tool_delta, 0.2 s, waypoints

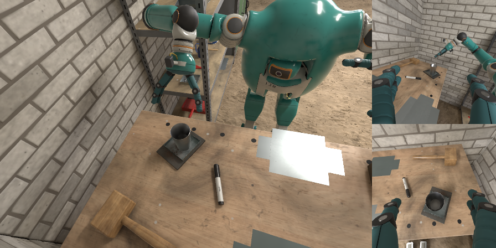R -89 418 408, -23 76 -60, -93 0 36, 126, tips 0 -75 146, 12 74 147, -12 74 146. L 379 360 351, -100 7 2, 1 -13 99, 126, tips 0 75 145, 12 -74 147, -12 -74 147. Camera 640, -11 79 61, 99 14 0

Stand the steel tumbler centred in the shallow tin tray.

done
